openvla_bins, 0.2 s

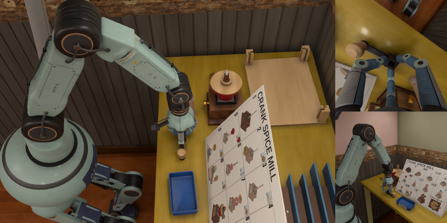R 48 79 1296, 7 58 81, 2 -82 58, 24, tips 0 -18 145, 19 11 146, -18 10 146. Base. Camera 1925, -8 -58 -81

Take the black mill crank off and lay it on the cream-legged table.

128 129 129 128 128 128 17 128 127 128 128 128 128 129 129 128 128 128 128
